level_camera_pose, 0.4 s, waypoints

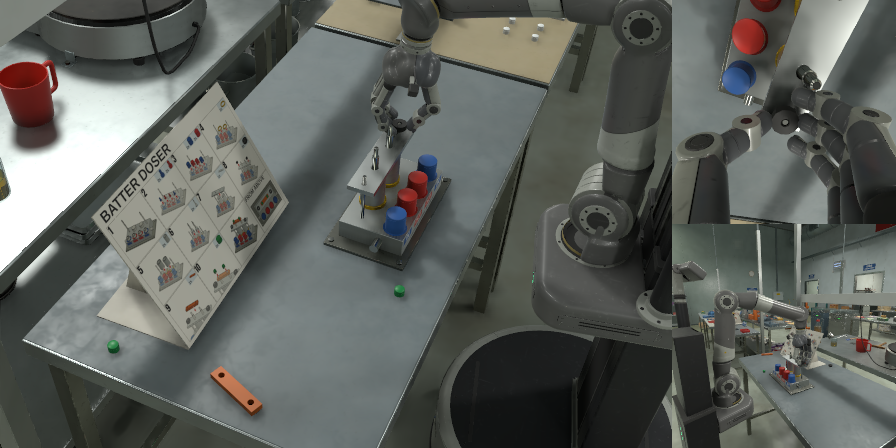R 164 1031 1393, -7 100 0, -99 -7 9, 26, tips 0 -24 175, 30 16 176, 0 25 179, -30 16 176. Base. Camera 2017, 2 69 72, 100 -3 0
R541758598493600500401493509026t500500500i500500500m500500500r500500500 B500500500

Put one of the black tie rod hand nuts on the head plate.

R541758598494600503411493546011t500506498m500488496r500501500
